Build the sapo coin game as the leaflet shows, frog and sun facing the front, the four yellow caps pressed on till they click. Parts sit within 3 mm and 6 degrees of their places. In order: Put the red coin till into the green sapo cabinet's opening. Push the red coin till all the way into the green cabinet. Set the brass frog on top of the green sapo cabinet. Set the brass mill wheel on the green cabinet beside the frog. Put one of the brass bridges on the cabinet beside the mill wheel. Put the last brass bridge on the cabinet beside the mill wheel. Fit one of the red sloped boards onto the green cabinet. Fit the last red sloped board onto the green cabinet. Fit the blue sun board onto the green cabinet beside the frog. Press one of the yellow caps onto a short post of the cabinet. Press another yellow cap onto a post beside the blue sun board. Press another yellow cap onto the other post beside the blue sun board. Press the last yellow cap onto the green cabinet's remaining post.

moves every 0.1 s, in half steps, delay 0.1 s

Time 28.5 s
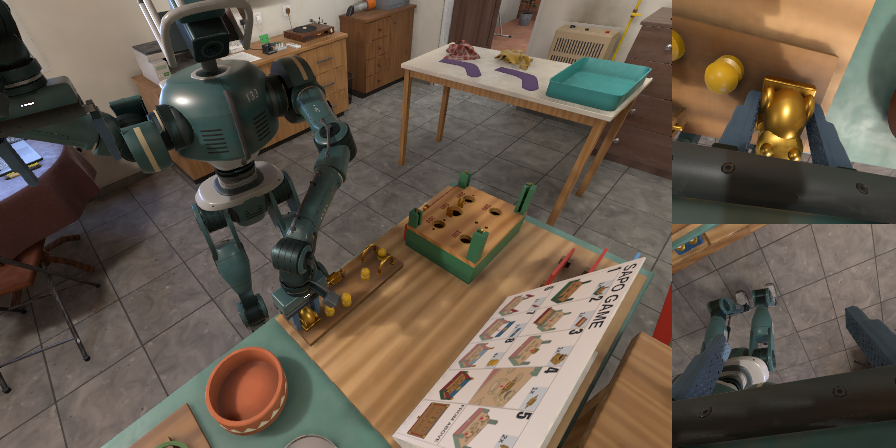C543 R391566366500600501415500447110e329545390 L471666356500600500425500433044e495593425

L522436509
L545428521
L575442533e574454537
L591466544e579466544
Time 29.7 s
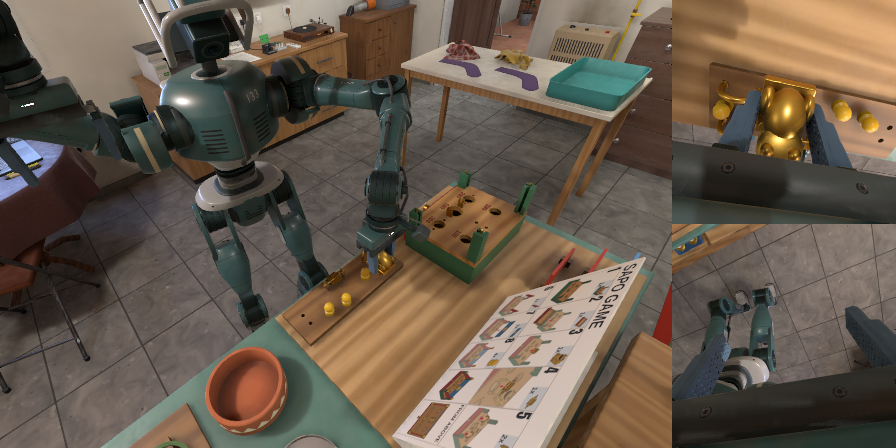C543 R391566366500600501415500447110e329546390 L522645379500600500425500433044e533579454

L600482548
L598486546502500500500e524494544
L594492545e518494537
L591496542
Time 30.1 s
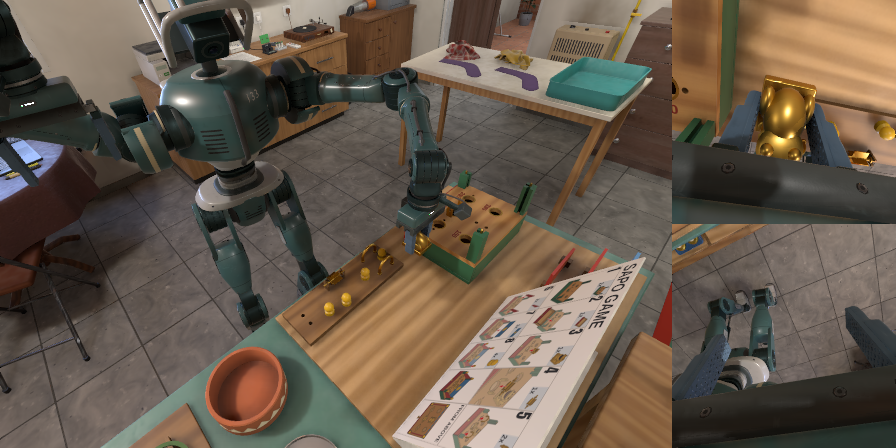C543 R391566366500600501415500447110e329545390 L543642389500600500425500434044e539578464

L588500540
L586504541
L583506542
L582506540
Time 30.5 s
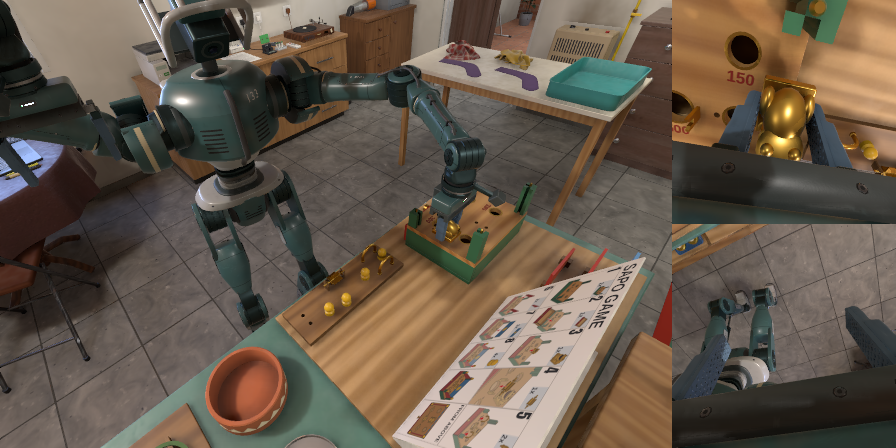C543 R391566366500600501415500447110e329545390 L563642397499600500425500434044e541581469

L582506540e503508505
L580506538e500506498
L571504534e497508495
L557504529e496514491
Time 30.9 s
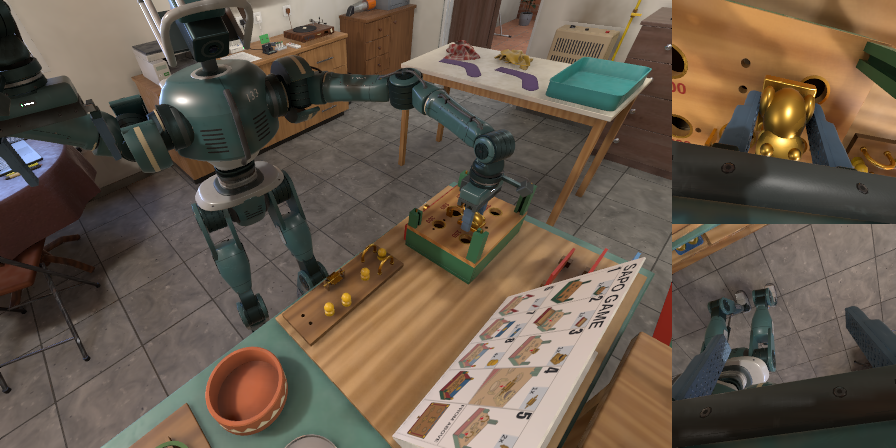C543 R391566366500600501415500447110e329545390 L580644405499600500425500434044e542583469

L532502516e496508493
L511498504e497500495
L500496500
hold
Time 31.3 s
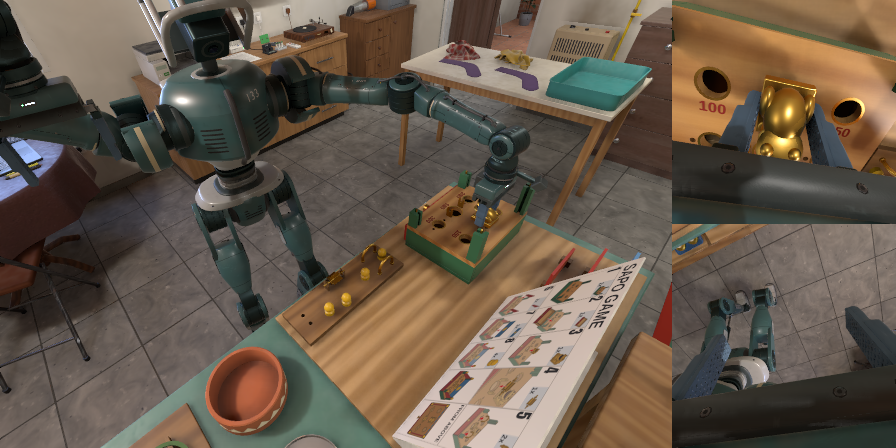C543 R391566366500600501415500447110e329545390 L586645408500600500425500434044e541584468

L498498500
L498510502
L497520503498498500500
L497524503
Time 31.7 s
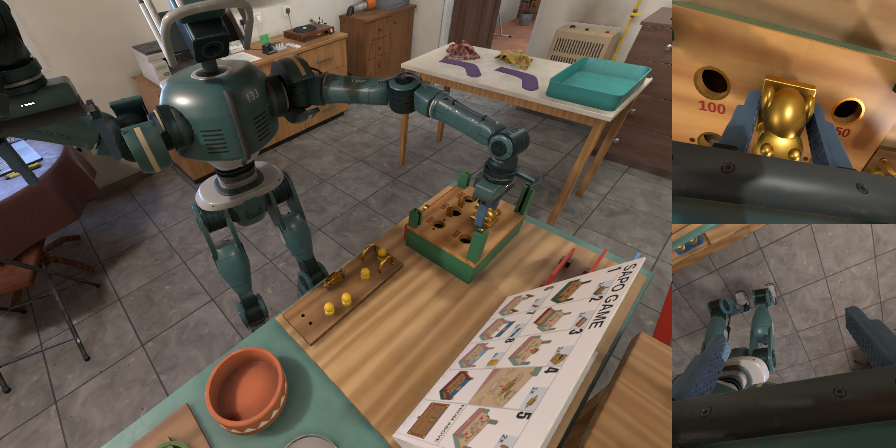C543 R391566366500600501415500447110e329545390 L586647409500600500425500434044e542585469

L498520502
L500512500
L500502498
hold
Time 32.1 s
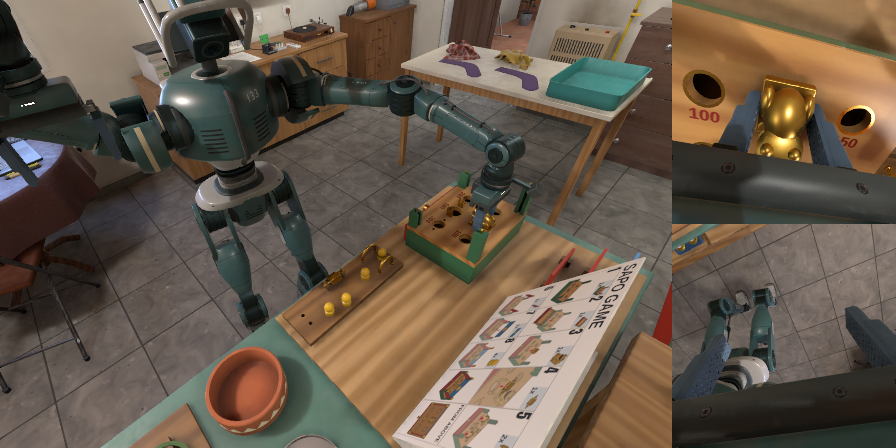C543 R391566366500600501415500447110e329545390 L586650409499600500426499433044e542587469

hold
L500502500500500500540
L500502500500500500540
L500502500500500500536
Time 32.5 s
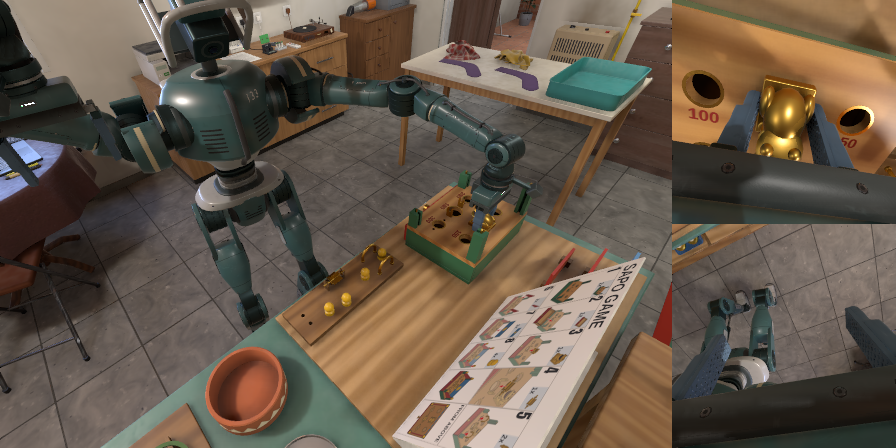C543 R391566366500600501415500447110e329545390 L586650409500600500425500433059e542587469

hold
hold
hold
L500500500
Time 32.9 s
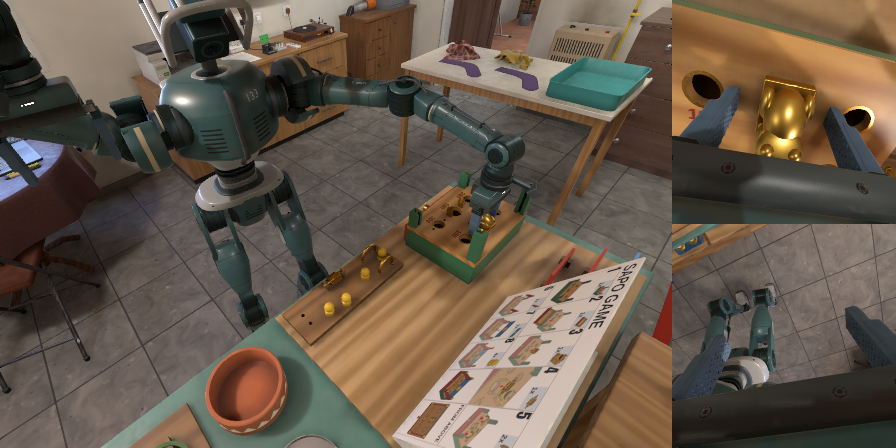C543 R391566366500600501415500447110e329545390 L586650409500600500425499433084e542587469

hold
L500496500
L500472500
L498444500
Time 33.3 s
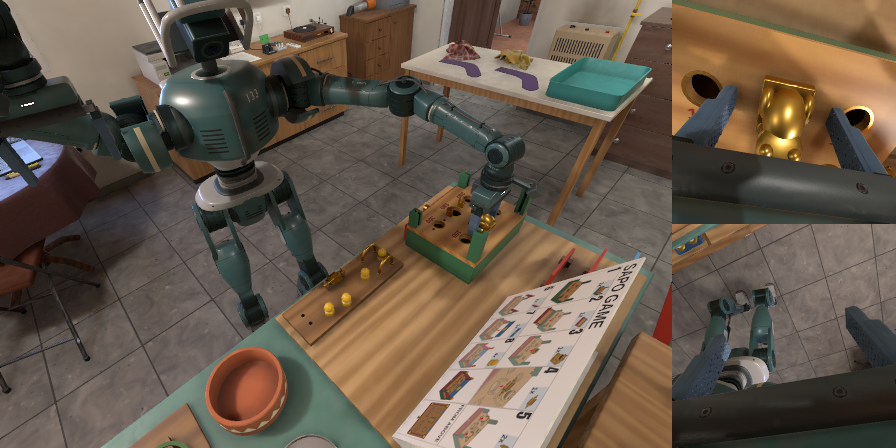C543 R391566366500600501415500447110e329545390 L585650409500600500425500433086e542586469

L487426497
L472426492
L439452482e505466523
L411484476e505472525
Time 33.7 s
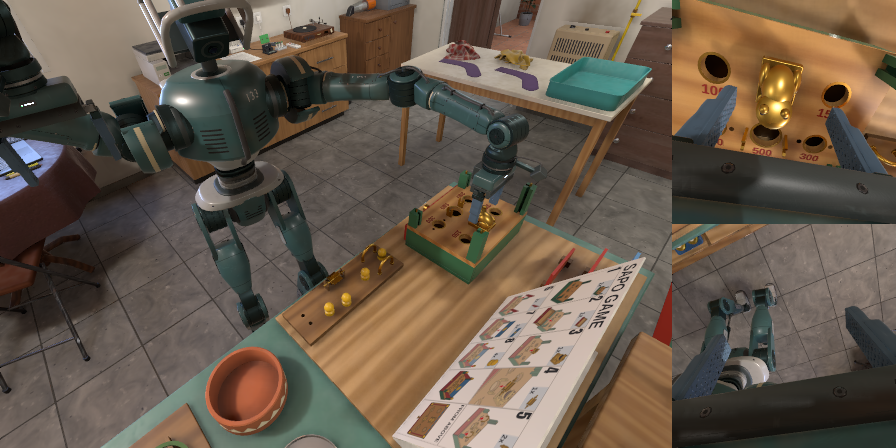C543 R391566366500600501415500447110e329545390 L579634407500600500425500433086e543579473

L396500471
L394500472
L393498470
L393502470
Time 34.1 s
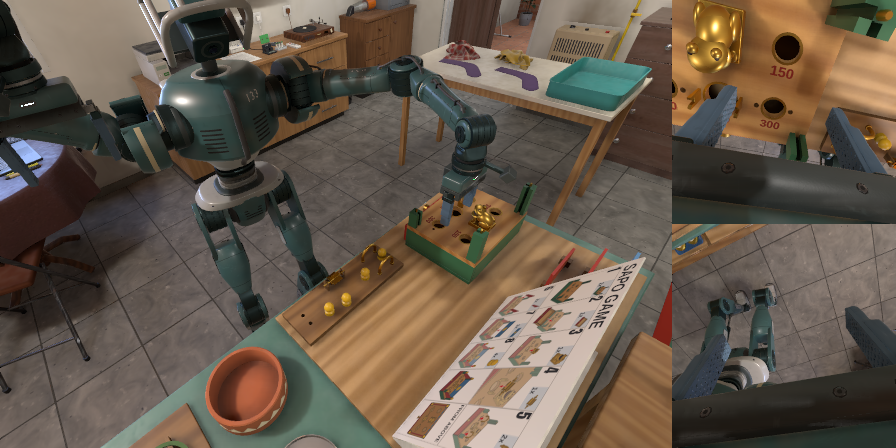C543 R391566366500600501415500447110e329545390 L559634402500600500426500433086e543576475

L393506470e492490481
L396510471e489488476
L396512473e487492468
L396516471e484496463
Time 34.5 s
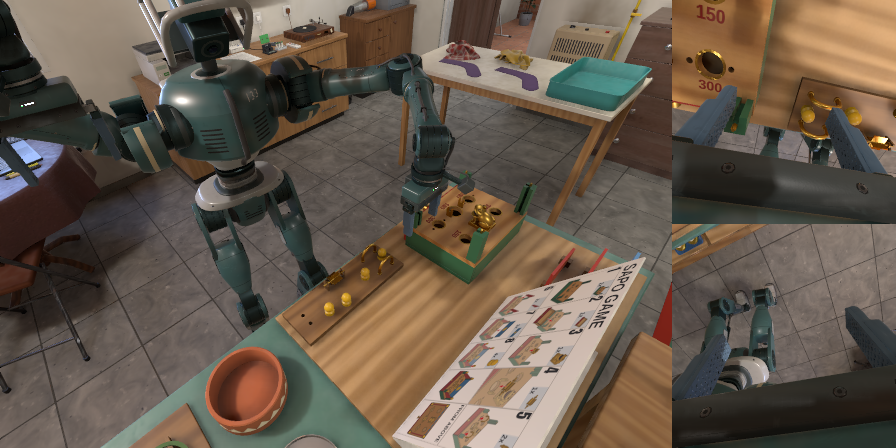C543 R391566366500600501415500447110e329545390 L536636396500600500426500433086e541574470

L396520471
L398522471
L398522471
L398524471
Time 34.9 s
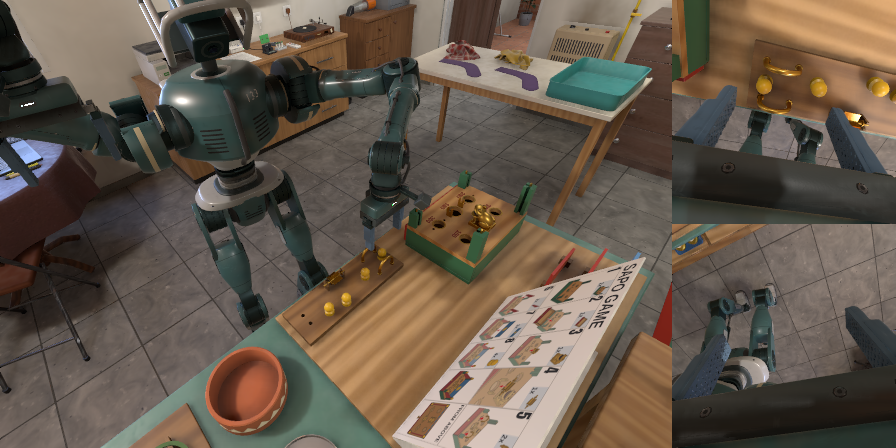C543 R391566366500600501415500447110e329545390 L514640390500600500426500433086e536575460

L398524473e463502442
L402520474
L417516477
L437514483
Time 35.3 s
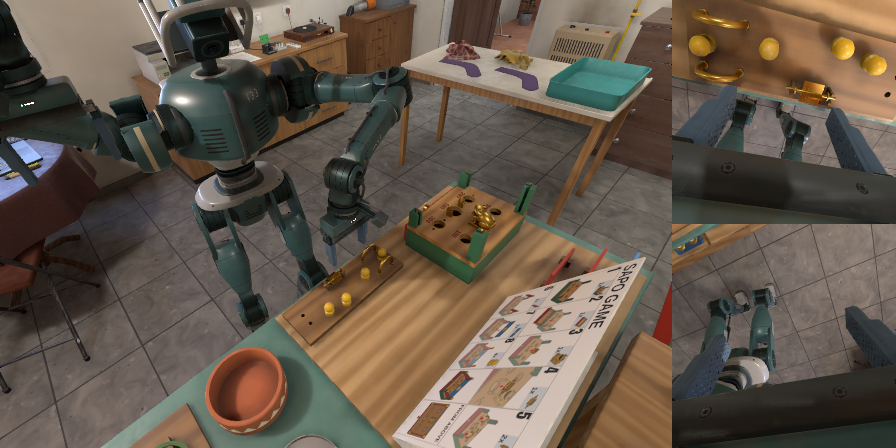C543 R391566366500600501415500447110e329545390 L491645384500600500425500433086e528576448

L467508491
hold
L500500500
hold
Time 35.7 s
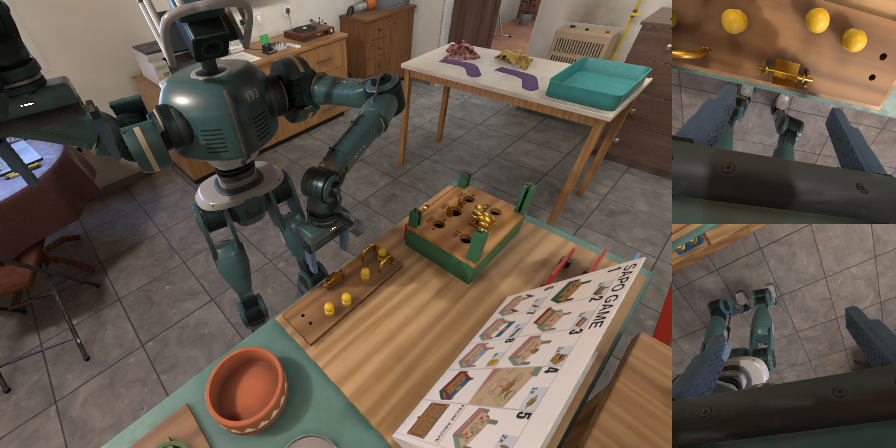C543 R391566366500600501415500447110e329545390 L487646383500600500426500433086e526577446

L500504500
L505524495
L510546490
L510560492
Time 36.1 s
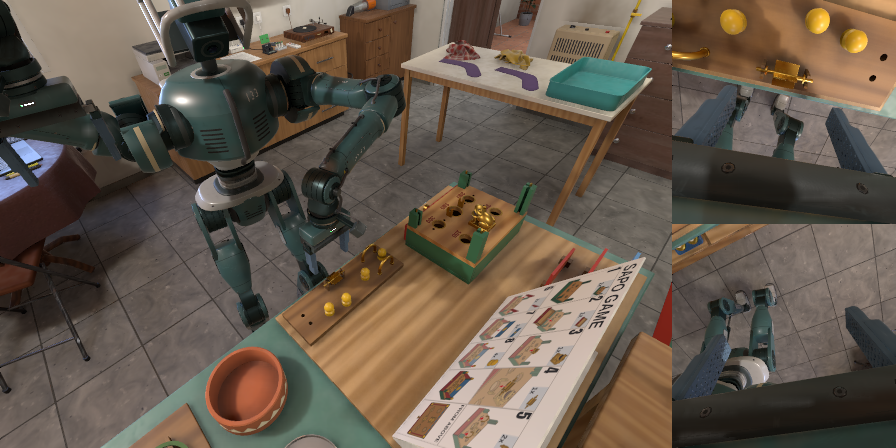C543 R391566366500600501415500447110e329545390 L487651382500600500425500433086e525580445

L507562494500502498500e494526491
L503554497e494520493
L502544500
L500526500
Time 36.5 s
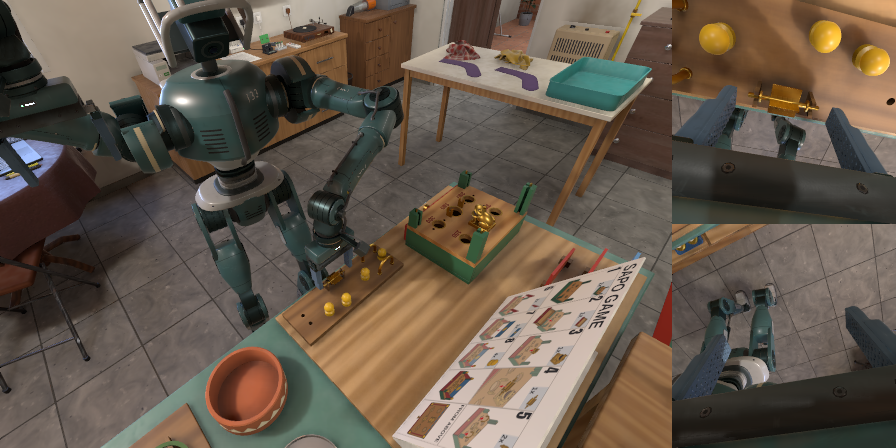C543 R391566366500600501415500447110e329545390 L488661381500600500425500434086e524585443

hold
hold
hold
L500498500500500500460
L500500500500500500460
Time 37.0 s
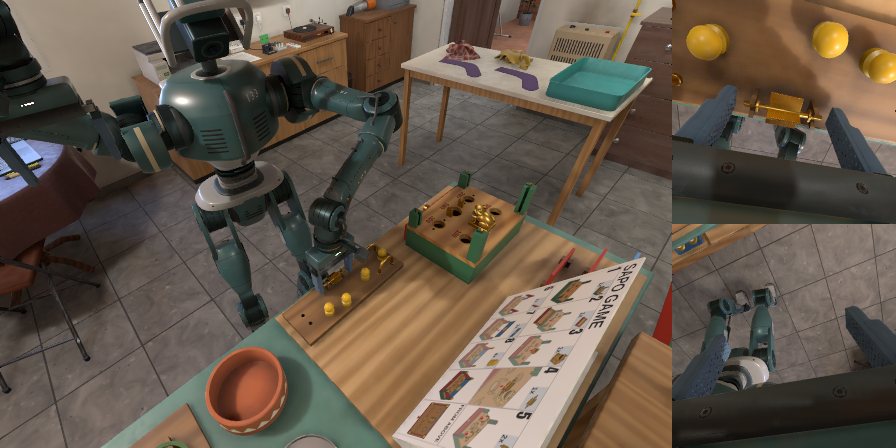C543 R391566366500600501415500447110e329545390 L488664381501600500425500434086e524586443

L500500500500500500460
L500500500500500500460
L500500500500500500460
L500500500500500500490
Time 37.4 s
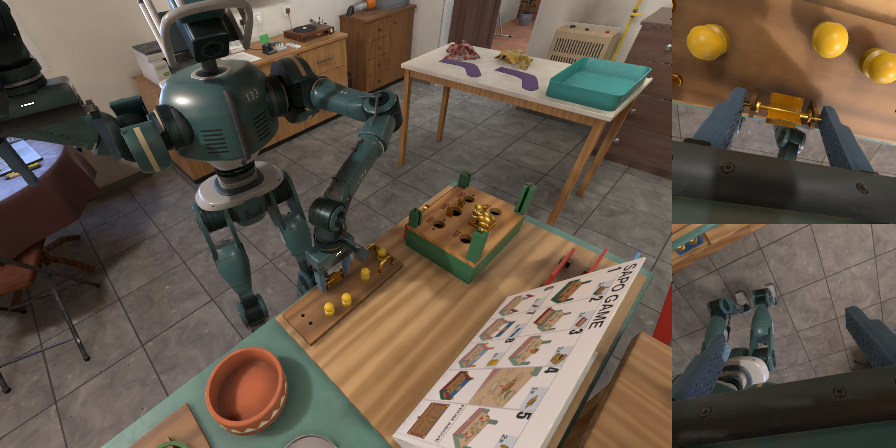C543 R391566366500600501415500447110e329545390 L488664381501600500425500434069e524586443

L500490500500500500490
L500470500500500500490
L502444500
L502424502
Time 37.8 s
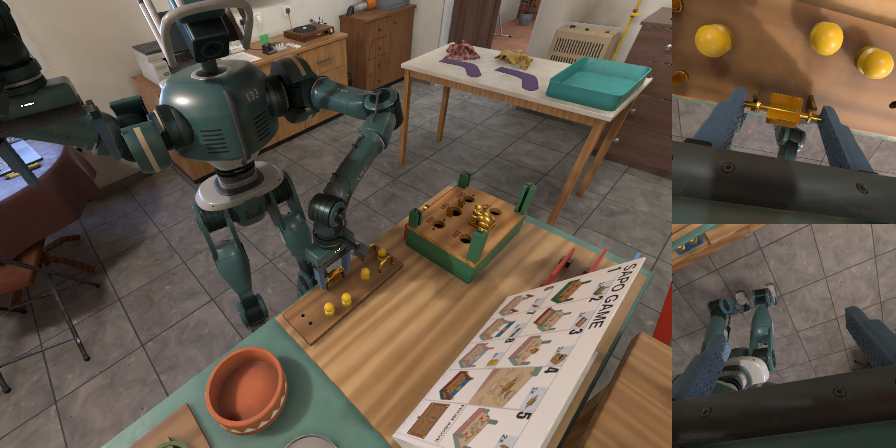C543 R391566366500600501415500447110e329545390 L488658381501600500425500434069e525583444

L519418504e512456520
L550426512e524460534
L578442520500500502500e535472548
L593460525e538484555
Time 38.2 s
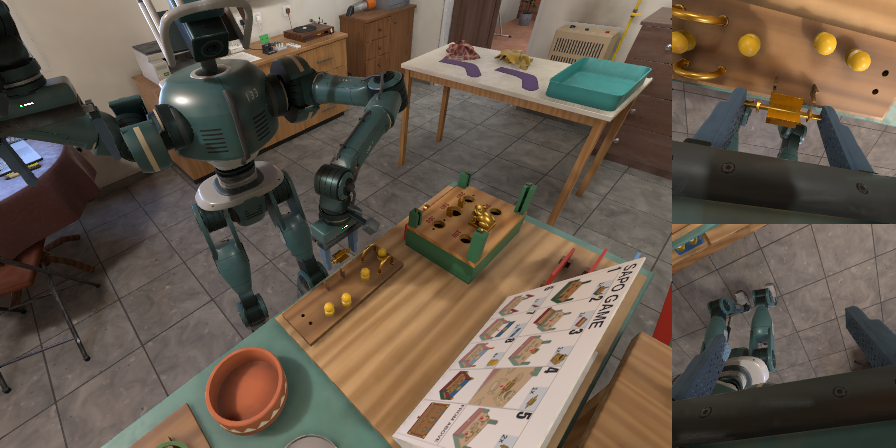C543 R391566366500600501415500447110e329545390 L498642383500600500425500434069e530575451

L600472528e536492554
L602474527e532494552
L600474528e527494547
L600476530
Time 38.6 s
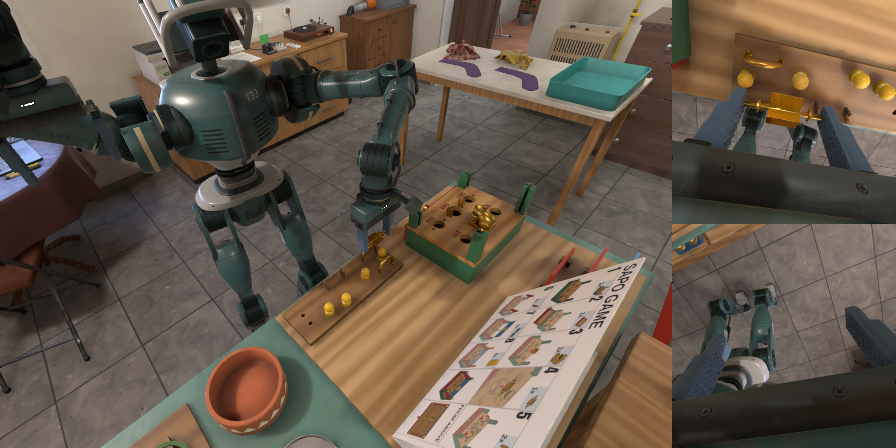C543 R391566366500600501415500447110e329545390 L522635390500600500425500434069e537573462

L597482532
L592490537
L587498543
L580506550e519506551
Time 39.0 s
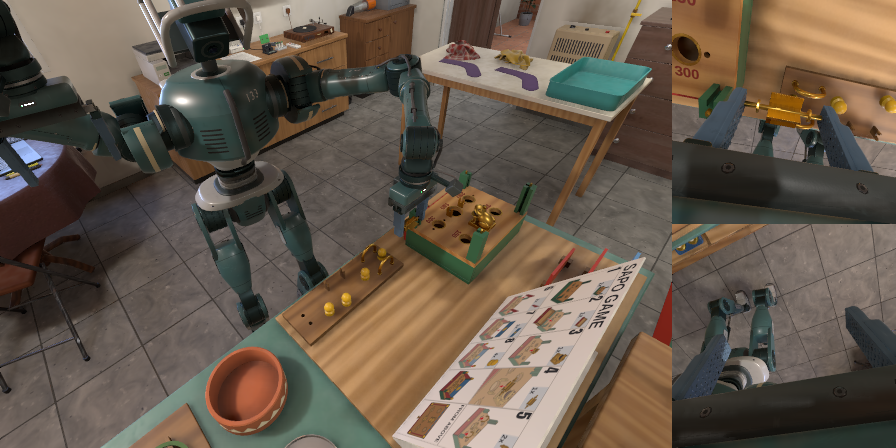C543 R391566366500600501415500447110e329545390 L540633397500600499425499434069e542575472

L573514554e517504550
L567518555
L563520556
L561520554
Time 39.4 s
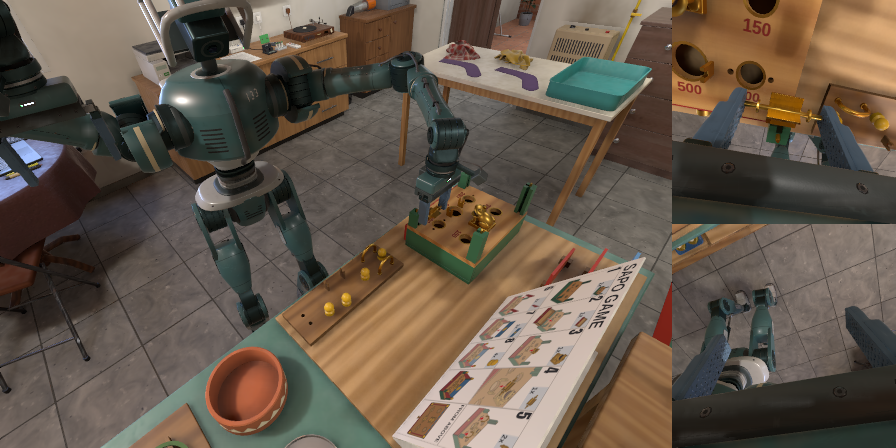C543 R391566366500600501415500447110e329545390 L555637408500600499425499434069e545577483

L563522556
L563522556
L558520551e504510538
L548516543e502502528
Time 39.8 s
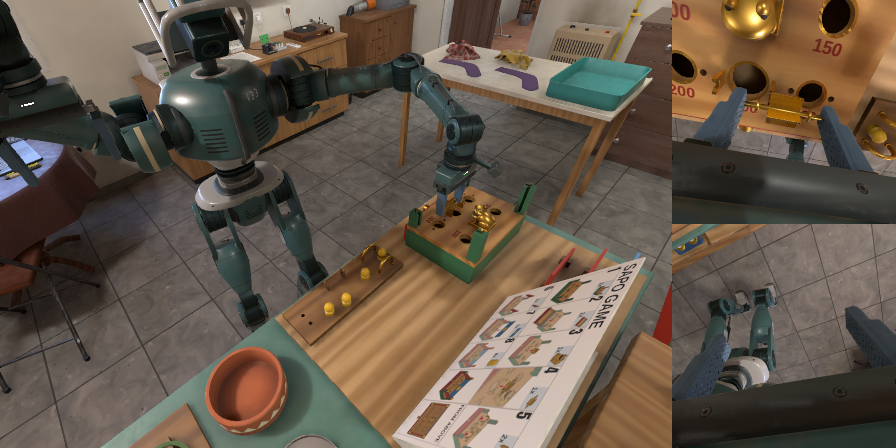C543 R391566366500600501415500447110e329545390 L569642421500600499425499434069e547580492

L533510532
L516504515
hold
hold
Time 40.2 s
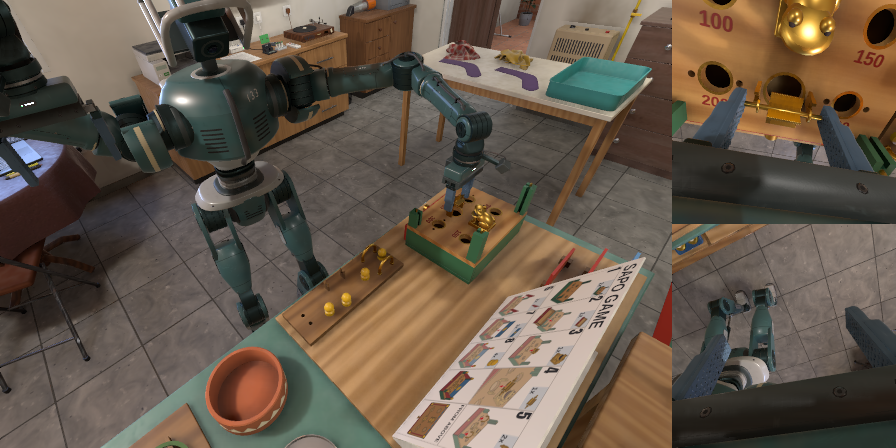C543 R391566366500600501415500447110e329545390 L572643424500600499425500434069e547580495

L500510498
L500518498502502500500
L500522500
L500520500
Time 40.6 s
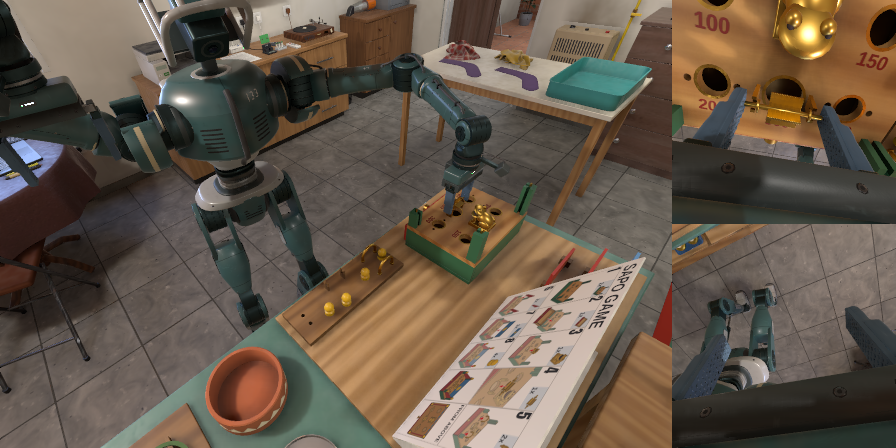C543 R391566366500600501415500447110e329545390 L572646424500600500424500435069e547581494

hold
L500502500
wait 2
L500502500500500502511
hold
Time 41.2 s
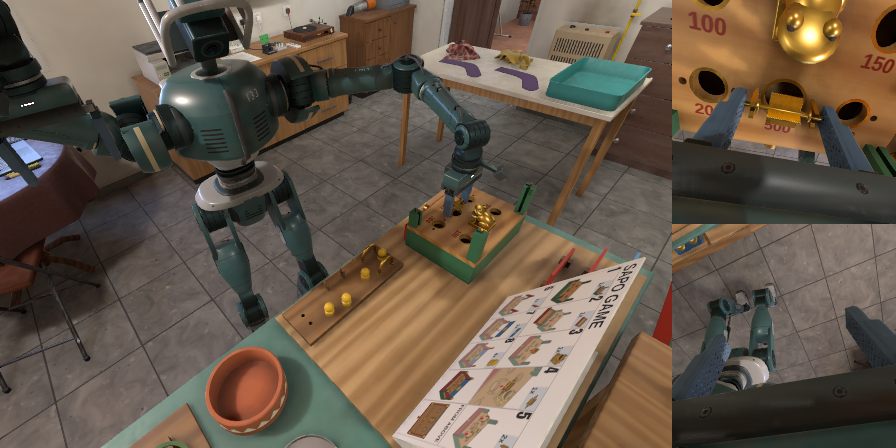C543 R391566366500600501415500447110e329545390 L572647424500600500424500435069e547582494

L500500500500500500500
hold
L500484500
L500458500
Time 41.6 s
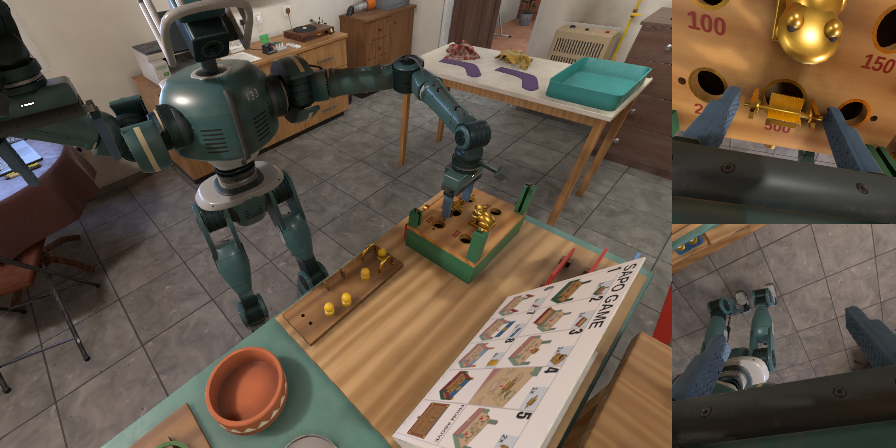C543 R391566366500600501415500447110e329545390 L572647424500600501424500435080e547581494

L493440495500504500500
L480438492500514500500
L466454487500524500500
L455478483500532500500
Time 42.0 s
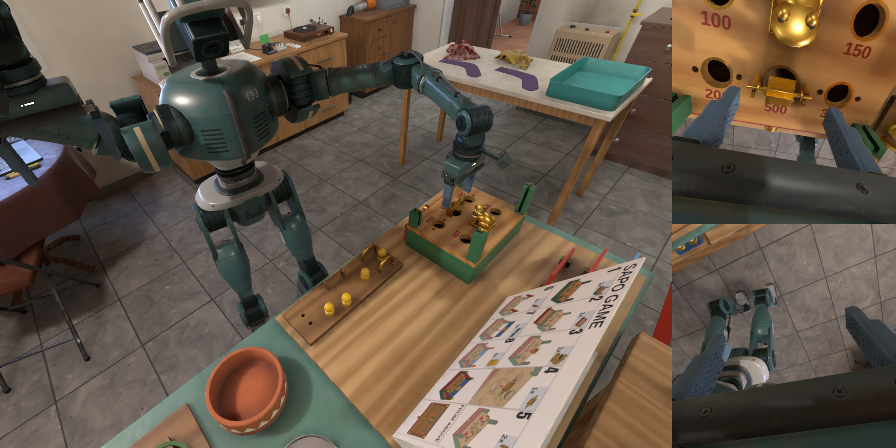C543 R391566366500600501415500447110e329545390 L568635422500600500418500442080e547578495

L451496480500536500500e498490492
L449502480500538502500
L449500480500536502500
L449500480500536500500
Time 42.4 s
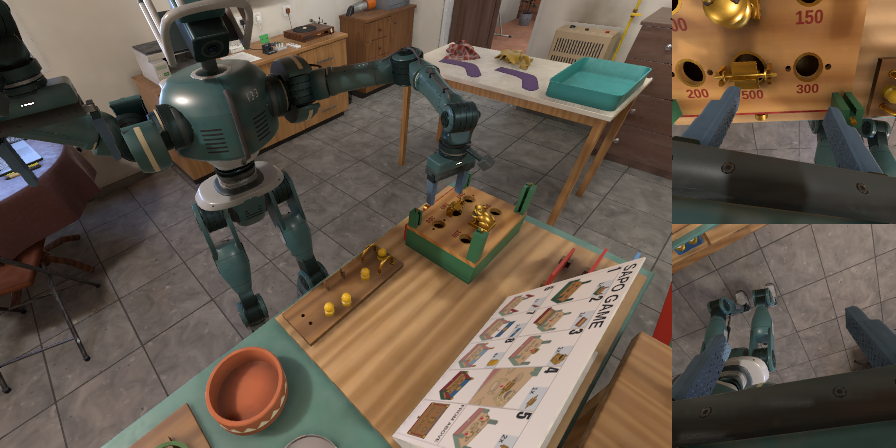C543 R391566366500600501415500447110e329545390 L559634419500600500407500463080e546577493

L449500480500538500500
L449500480500538500500
L449500480500536502500
L448500478498536502500
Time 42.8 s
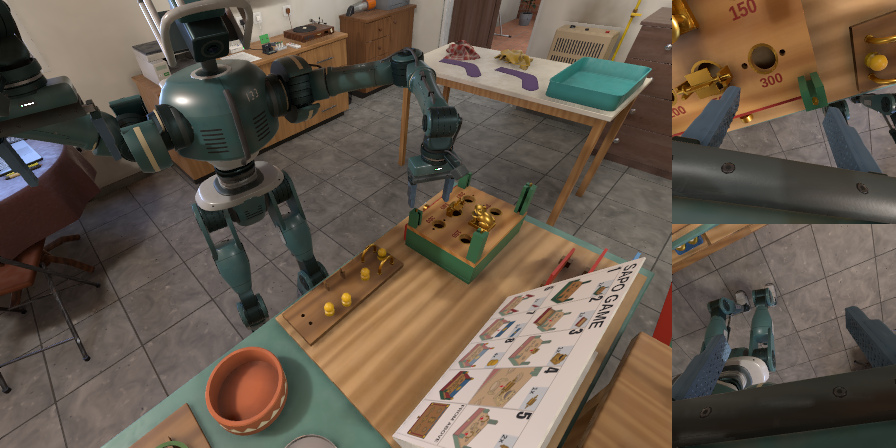C543 R391566366500600501415500447110e329545390 L548634415500600500400501490080e546576489

L449502480498538500500e496490480
L449506480500538500500
L447508481500538500500
L449510480500536500500
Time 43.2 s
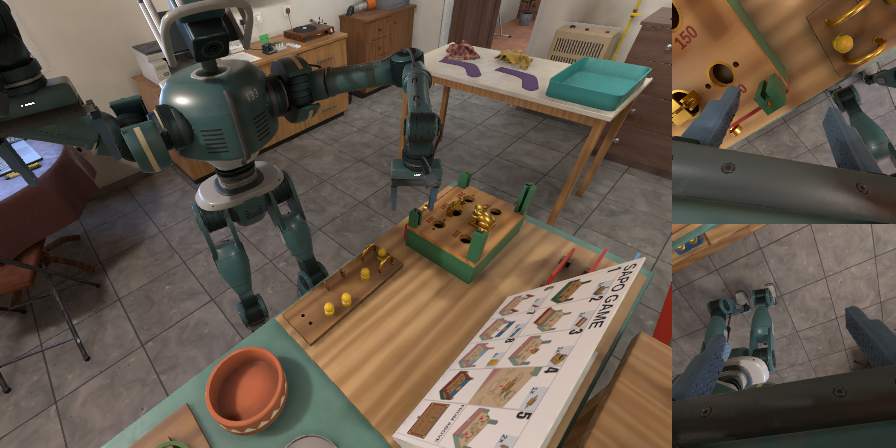C543 R391566366500600501415500447110e329545390 L537635411500600500402500518080e545575485

L449514480500536500500
L449516480500538502500
L449520480500538502500
L448524478498536500500
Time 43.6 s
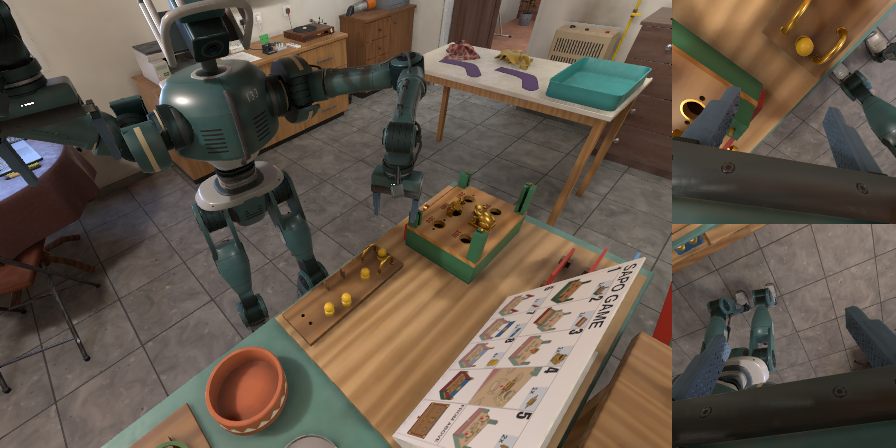C543 R391566366500600501415500447110e329545390 L524638406500600500412500548080e544577478

L449528480498536500500
L449530480500538500500e491506467
L453528483500534500500e489504466
L464522485500526500500
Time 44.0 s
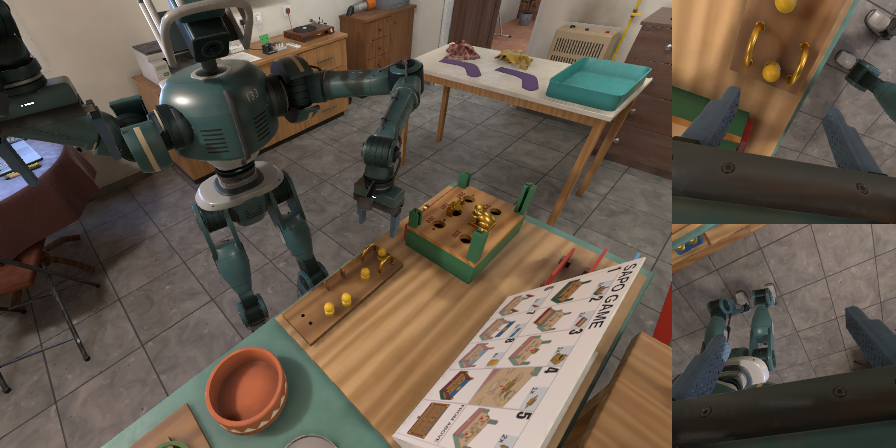C543 R391566366500600501415500447110e329545390 L515644402500600500426500567080e542578471

L478516491500516500500
L491506496
hold
hold
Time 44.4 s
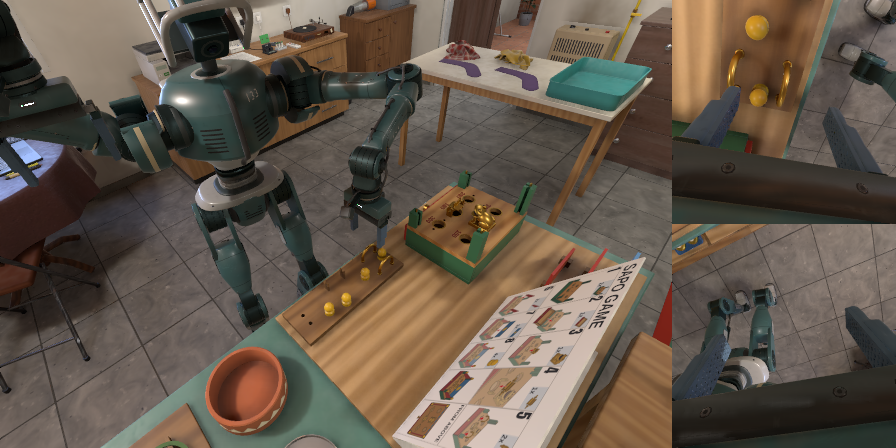C543 R391566366500600501415500447110e329545390 L510647401500600500433500574080e541579469

L498506498500500500460
L495512497500500500460
L495516497500500500460
L497514497500502500460
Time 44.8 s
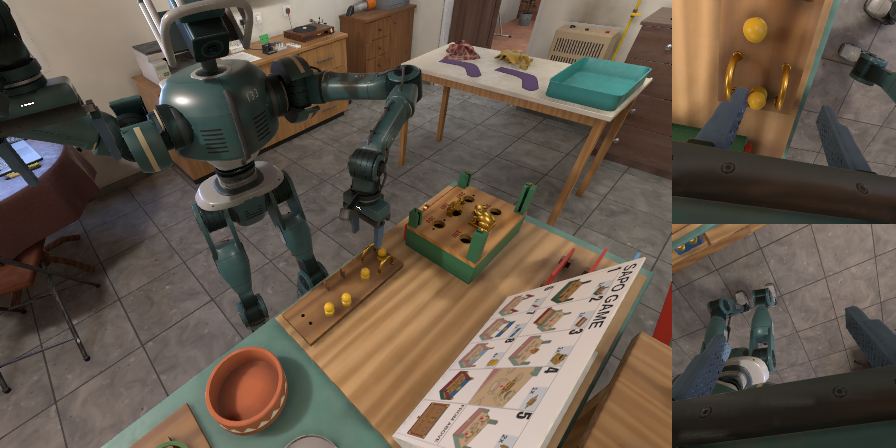C543 R391566366500600501415500447110e329545390 L510649400500600500433500574053e541580468

L497514497500502500461
L497514495
L495516495
L495518497
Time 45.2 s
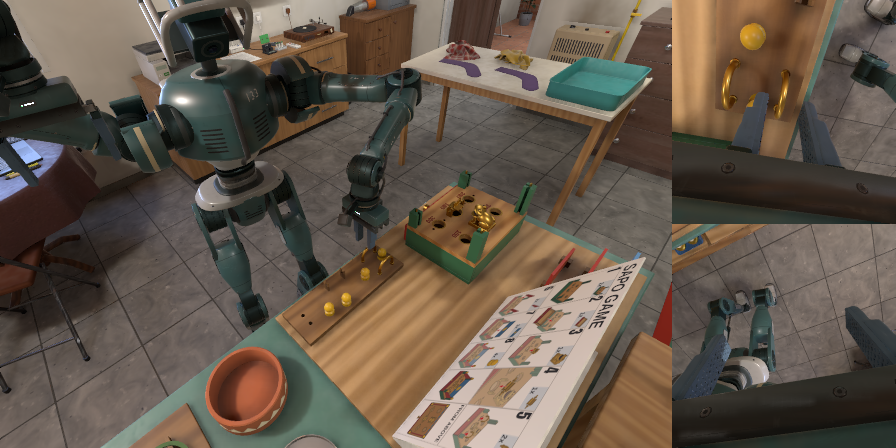C543 R391566366500600501415500447110e329545390 L509652399500600500434500575021e540582466

L498530498
L500544498
L500552500
L498548500e499516496
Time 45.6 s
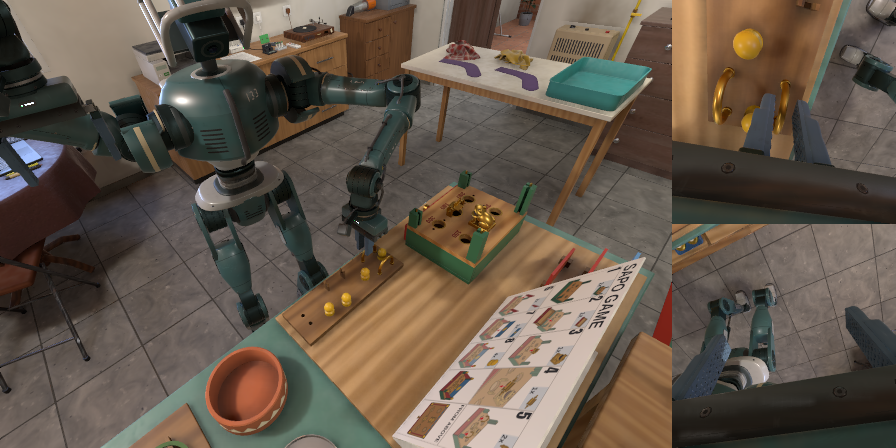C543 R391566366500600501415500447110e329545390 L508660399500600500434500575018e540586465

L500530500
hold
hold
hold
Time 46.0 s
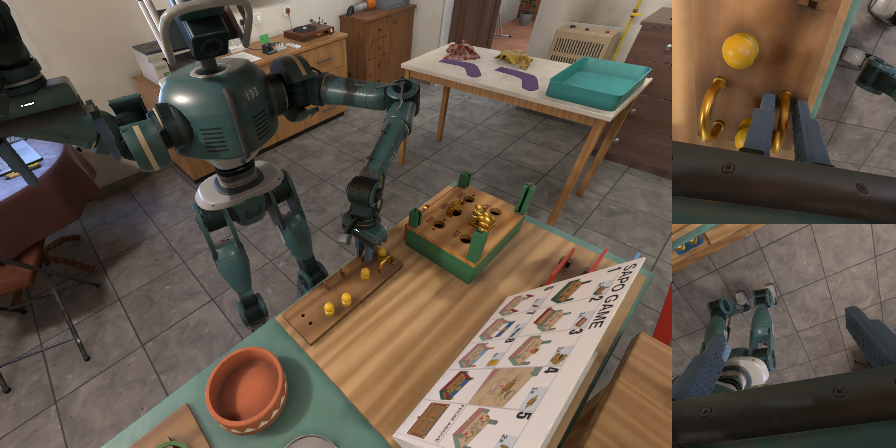C543 R391566366500600501415500447110e328545390 L508664399500600500434500575018e539587464

L500498500500500500482
hold
hold
hold
L500496500
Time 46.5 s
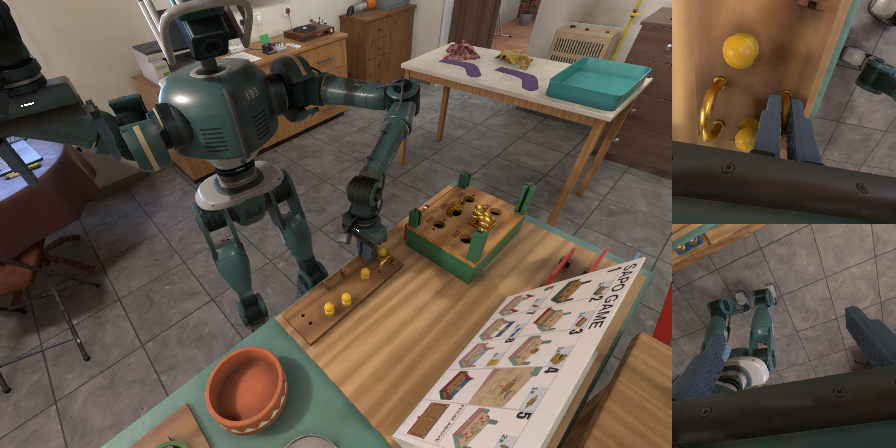C543 R391566366500600501415500447110e328545390 L508664399500600500434500575007e539587464

L500480500
L502460500
L514438497
L529424494
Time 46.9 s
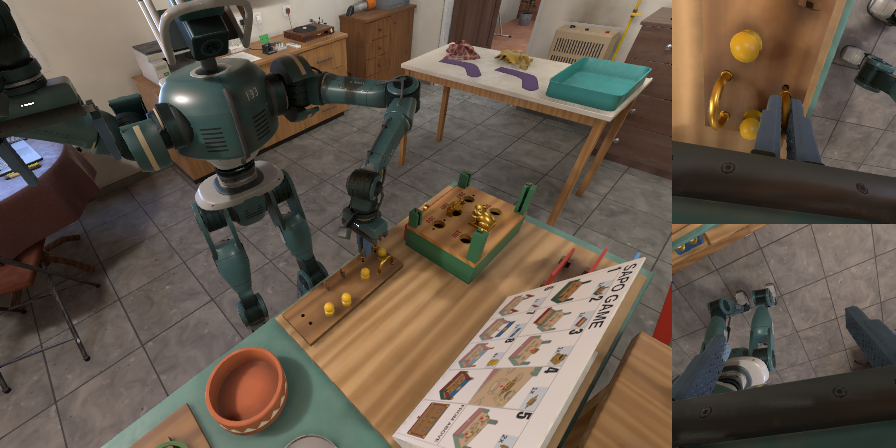C543 R391566366500600501415500447110e328545390 L510656399500600500434500575007e540584466

L553426489
L575434486
L587440485e504478518
L590444491e501476514
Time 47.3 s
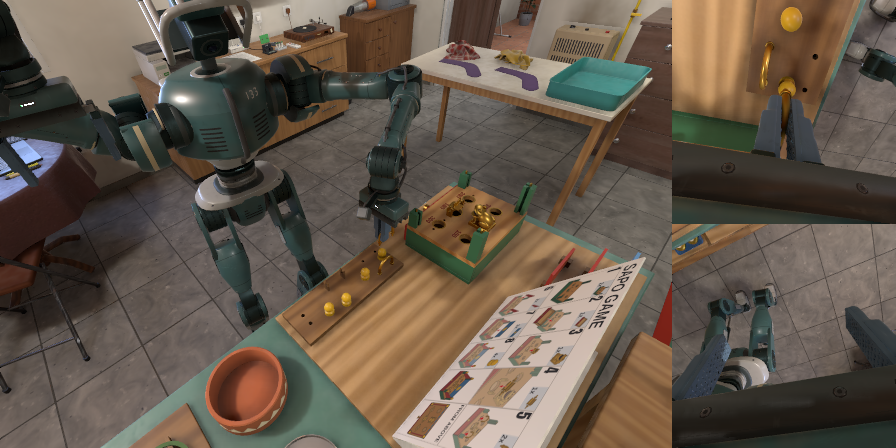C543 R391566366500600501415500447110e328545390 L524641396500600500434500575007e541579469

L593454505500498500500e505484522
L596462520e509488533
L593476541
L588488557
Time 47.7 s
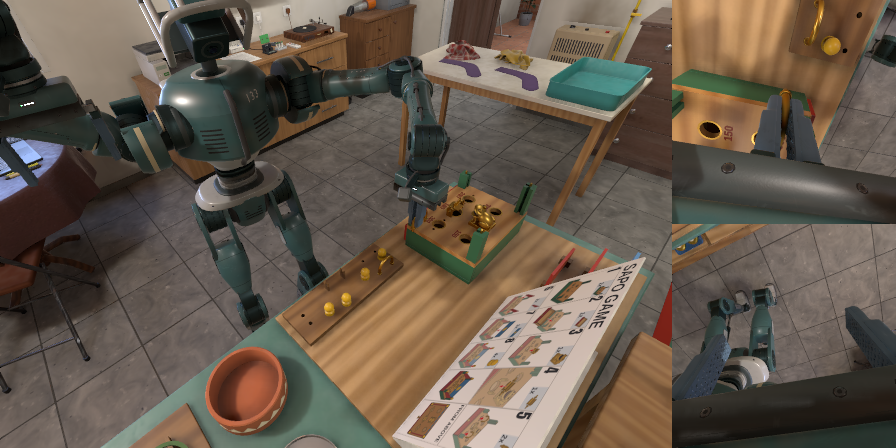C543 R391566366500600501415500447110e329545390 L546633402499600500433500574007e543576475

L584496566
L583500570
L579502573e511506559
L579502573e506502558
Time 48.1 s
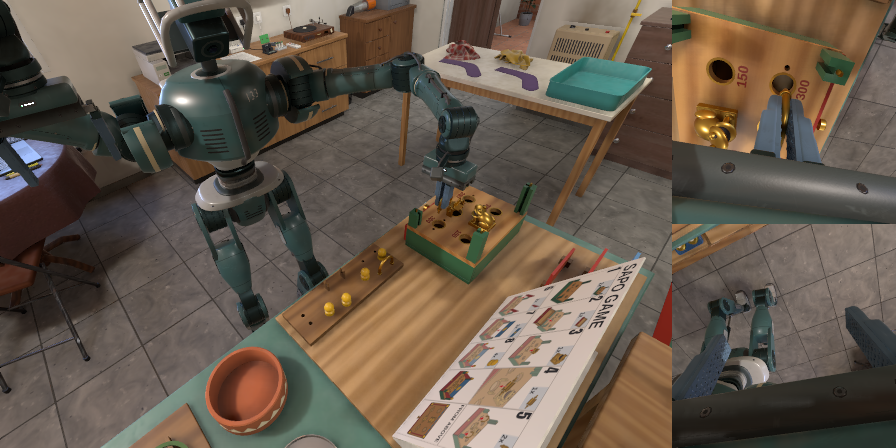C543 R391566366500600501415500447110e329545390 L562633415499600500433500575007e546578488

L579500571e505506550
L578502569e503508542
L571514564e502512536
L556530551e501510524
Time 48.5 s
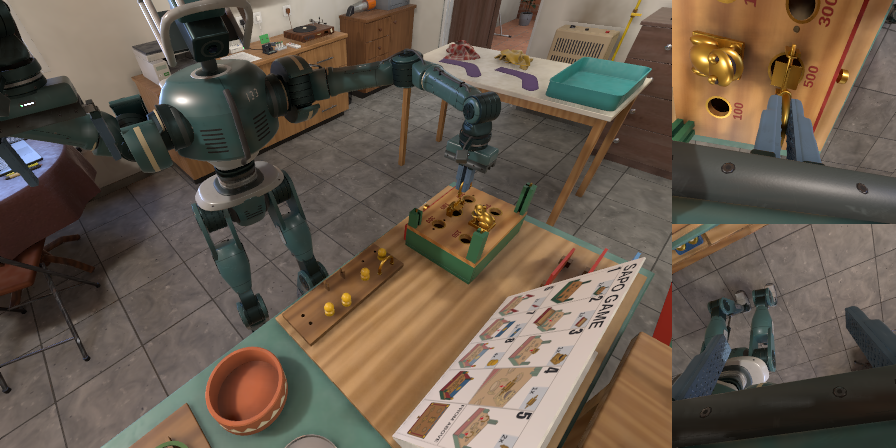C543 R391566366500600501415500447110e329545390 L578634429499600500433500574007e547580498

L533542532
L513544512
L502530502
L500512498
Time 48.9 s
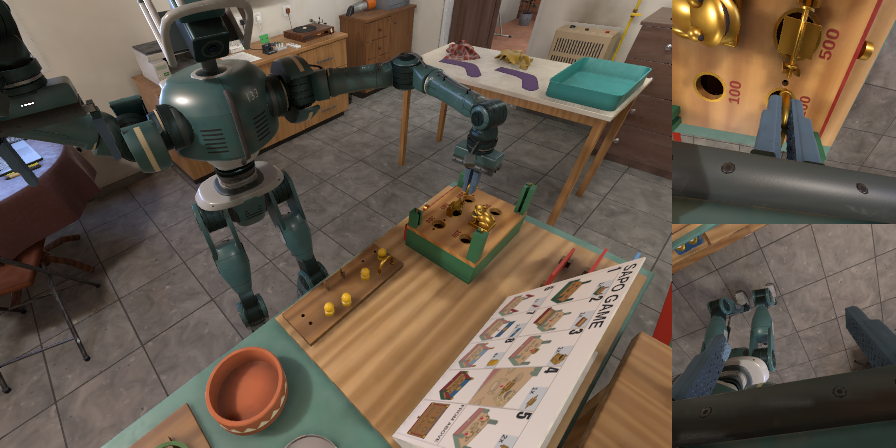C543 R391566366500600501415500447110e329545390 L583642433500600500433500574007e547582499

hold
hold
L498512498498502502500
L498524498
L498528500
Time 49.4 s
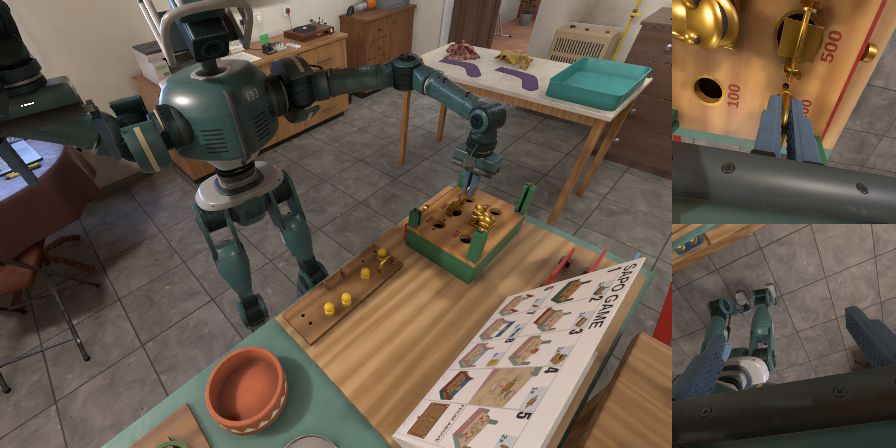C543 R391566366500600501415500447110e329545390 L583644433499600499434500575007e547583499

L498522500
L500512500
hold
L500504500
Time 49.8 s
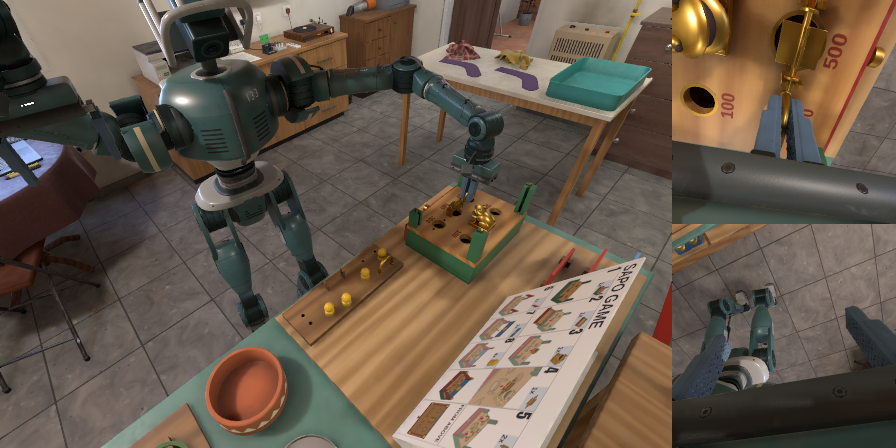C543 R391566366500600501415500447110e329545390 L582648433499600499434500575007e547584499

hold
L500504500498500502511
hold
hold
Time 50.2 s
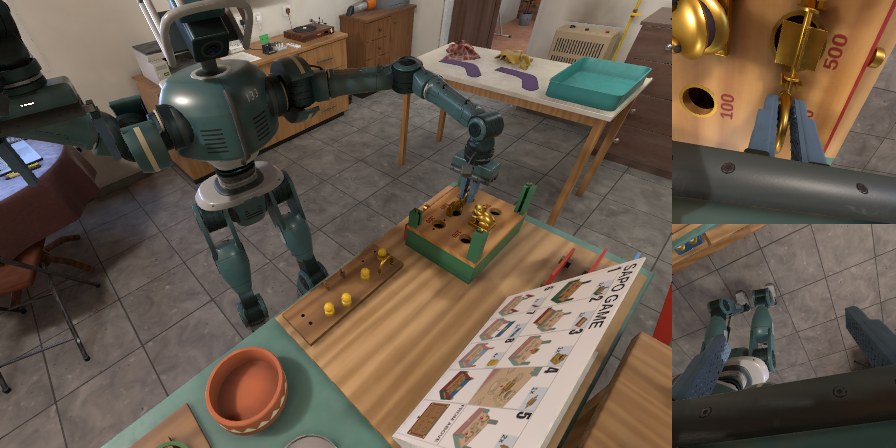C543 R391566366500600501415500447110e329545390 L583648433498600499434499575018e547584499

hold
L500494500
L500474500
L497448497
L483436487
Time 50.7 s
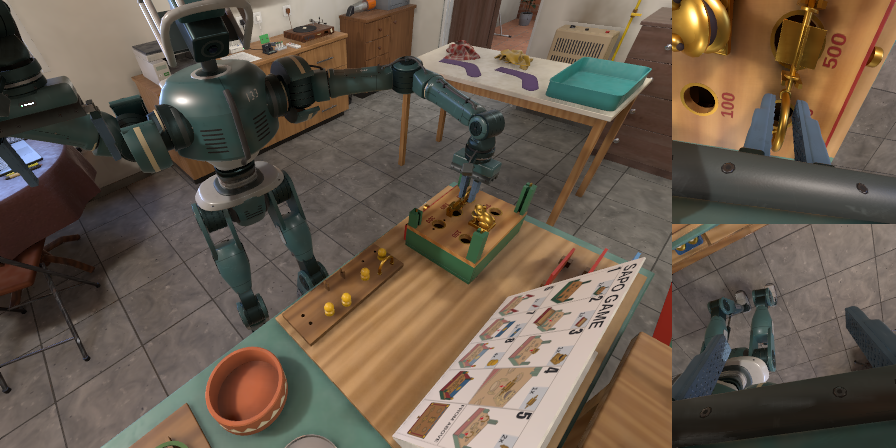C543 R391566366500600501415500447110e329545390 L582644433498600499434500575018e547583499

L468438476
L444462459e499482484
L425486445e498484474
L415500438e497486468
